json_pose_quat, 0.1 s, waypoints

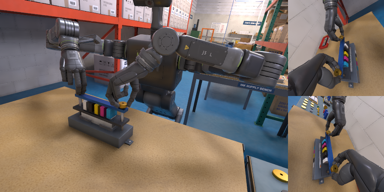R 485 -105 941, 0 0 -100, 58 82 0, 19, tips 14 29 124, 24 63 125, 6 64 125, -9 40 59, -21 39 53. L 488 85 942, -1 0 -100, -49 87 1, 19, tips 16 -30 124, 24 -64 125, 6 -64 125, -10 -40 59, -21 -39 54. Base. Camera 884 333 1161, -84 -38 -38, -44 89 9
{"right": {"position": [0.485, -0.105, 0.941], "rotation": [0.000, -0.303, -0.953, 0.002], "gripper": 0.019, "thumb": [0.014, 0.029, 0.124], "index": [0.024, 0.063, 0.125], "middle": [0.006, 0.064, 0.125], "ring": [-0.009, 0.040, 0.059], "little": [-0.021, 0.039, 0.053]}, "left": {"position": [0.488, 0.085, 0.942], "rotation": [0.002, 0.251, -0.968, -0.003], "gripper": 0.019, "thumb": [0.016, -0.030, 0.124], "index": [0.024, -0.064, 0.125], "middle": [0.006, -0.064, 0.125], "ring": [-0.010, -0.040, 0.059], "little": [-0.021, -0.039, 0.054]}, "base": [0.000, 0.000, 0.000]}

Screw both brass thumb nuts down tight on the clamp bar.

{"right": {"rotation": [0.000, -0.431, -0.903, 0.004], "gripper": 0.005, "thumb": [0.017, 0.051, 0.116], "index": [0.023, 0.054, 0.122], "middle": [0.006, 0.054, 0.120], "ring": [-0.010, 0.040, 0.058]}, "left": {"position": [0.487, 0.084, 0.942], "rotation": [0.001, 0.111, -0.994, -0.003], "gripper": 0.005, "thumb": [0.017, -0.051, 0.116], "index": [0.022, -0.053, 0.121], "middle": [0.006, -0.054, 0.121], "ring": [-0.010, -0.040, 0.058], "little": [-0.021, -0.040, 0.052]}}
